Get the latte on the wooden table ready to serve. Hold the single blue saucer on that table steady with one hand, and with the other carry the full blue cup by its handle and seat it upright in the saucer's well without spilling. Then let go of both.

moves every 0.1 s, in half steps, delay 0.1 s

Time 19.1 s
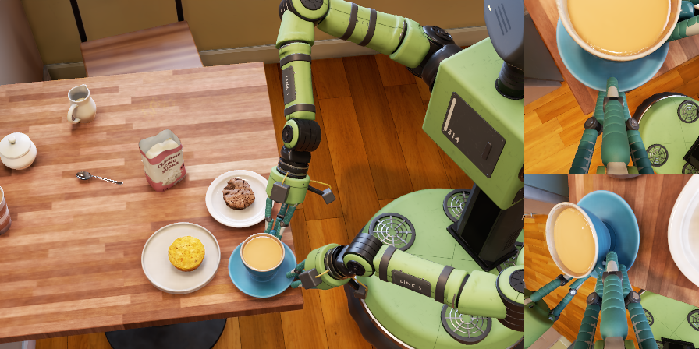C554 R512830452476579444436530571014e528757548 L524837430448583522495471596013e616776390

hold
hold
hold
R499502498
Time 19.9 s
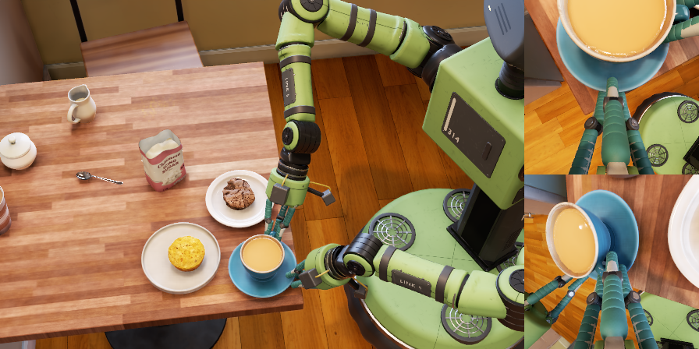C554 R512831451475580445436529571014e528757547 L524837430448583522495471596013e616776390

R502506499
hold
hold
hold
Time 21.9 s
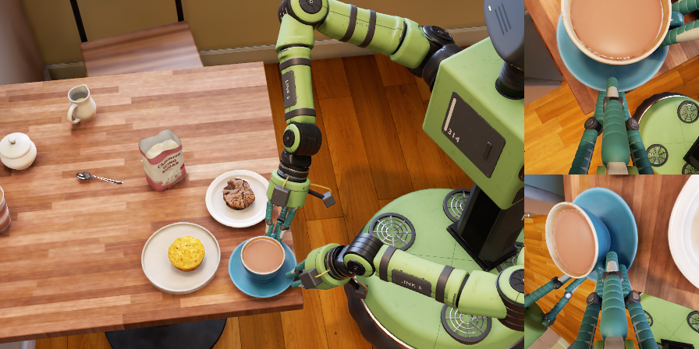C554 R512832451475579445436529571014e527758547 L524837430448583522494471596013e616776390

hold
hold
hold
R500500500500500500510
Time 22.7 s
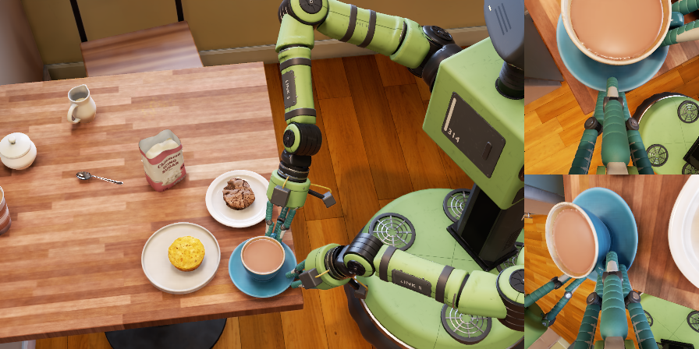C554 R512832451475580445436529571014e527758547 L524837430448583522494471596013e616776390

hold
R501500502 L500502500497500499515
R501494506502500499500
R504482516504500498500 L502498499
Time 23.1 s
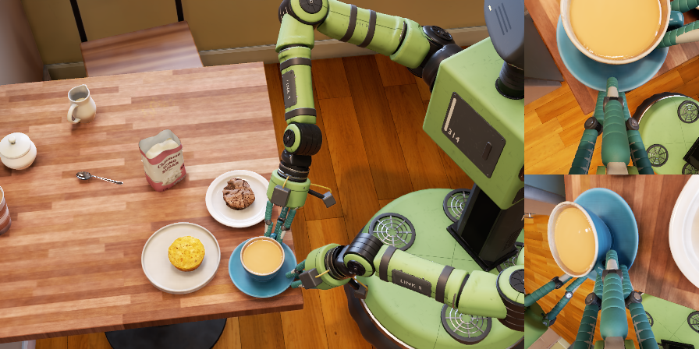C554 R512832451475579444436530571018e527758547 L524837430448583522494472596013e616776390

R509464527 L506488498500500500500
R515444535502498499508 L513476495
R521426543 L524460490
R521418545500500500540 L534440488
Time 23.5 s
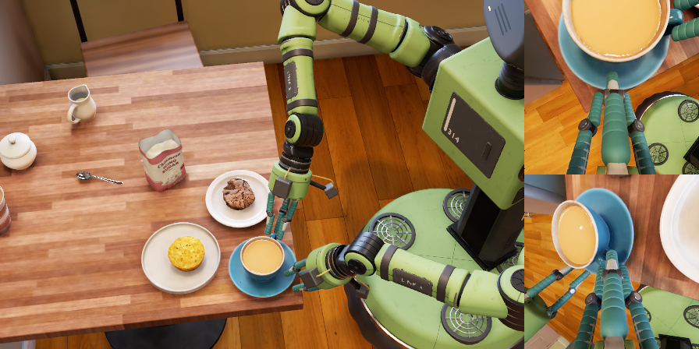C554 R514827455476580446436529571021e529755551 L525836430448583521494472596028e617775390

R519420540500500500540 L542422482
R514434529500500500540 L542414482500500500538
R510454518500500500540 L537420484e541464489
R504474509500500500525 L526434489501500497540e531466496
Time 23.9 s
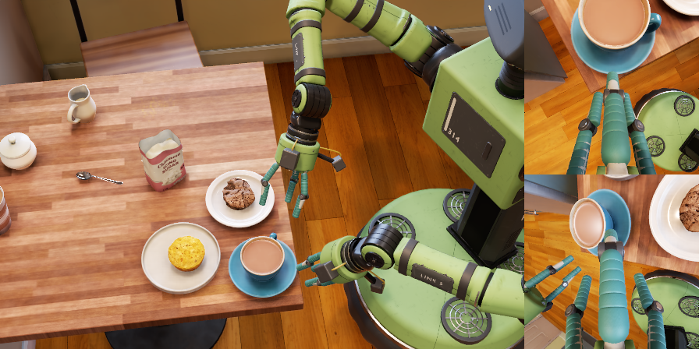C554 R517813462476580445436529571077e533750561 L531824427448583521494472596028e625770386

R500488504 L517454493501500497540
L509472496500500500538
L504488498500500500500
hold
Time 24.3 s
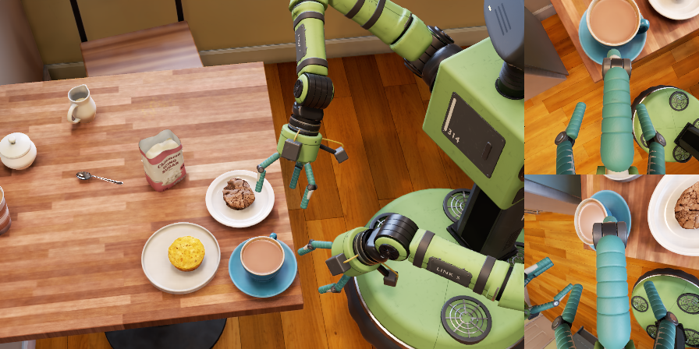C554 R518810464476580445436529571102e535749563 L535814426448583521494472596099e629765386

hold
hold
hold
hold
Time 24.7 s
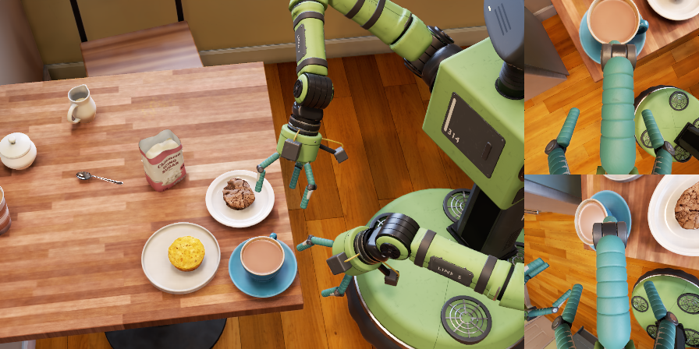C554 R517810464476580445436529571102e535749563 L535814426448583521494472596102e629765386

R502502499
hold
hold
hold
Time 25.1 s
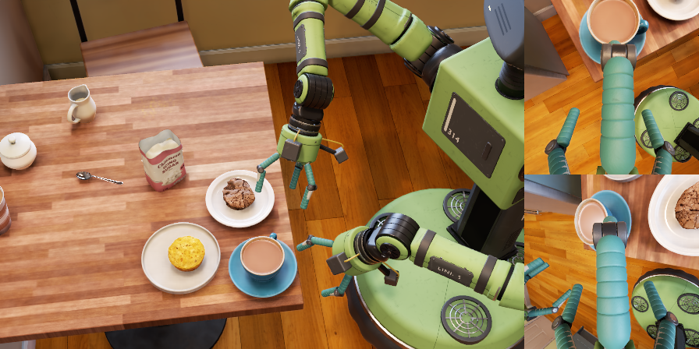C554 R518810464476580445436529571102e535749563 L535814426448583521494472596102e629765386

hold
hold
hold
hold
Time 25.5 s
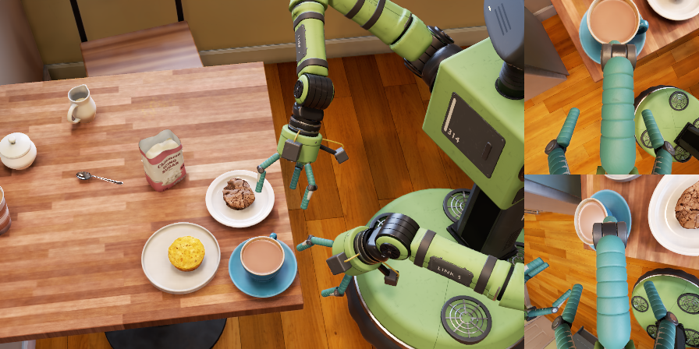C554 R518810464476580445436529571102e535749563 L535814426448583521494472596102e629765386

hold
hold
hold
hold
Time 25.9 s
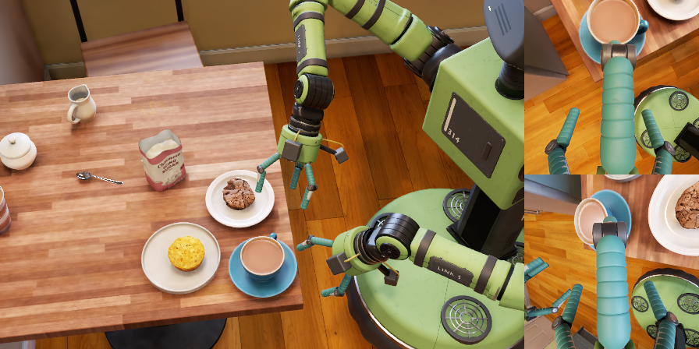C554 R518810464476580445436529571102e535749563 L535814426448583521494472596102e629765386

hold
hold
hold
hold
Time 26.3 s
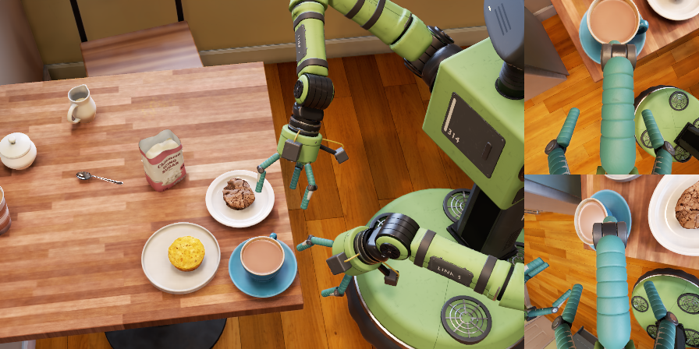C554 R518810464476580445436529571102e535749563 L535814426448583521494472596102e629765386

hold
hold
hold
hold
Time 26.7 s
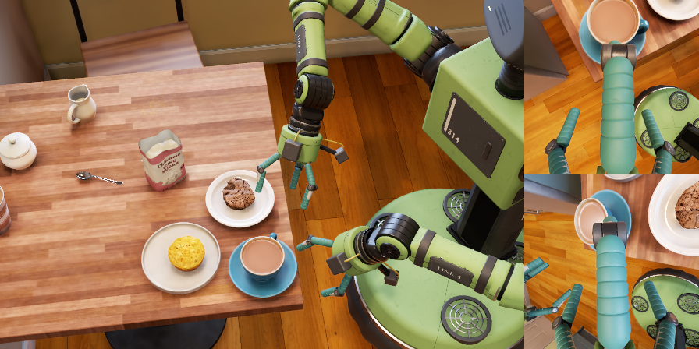C554 R518810464476580445436529571102e535749563 L535814426448583521494472596102e629765386

done
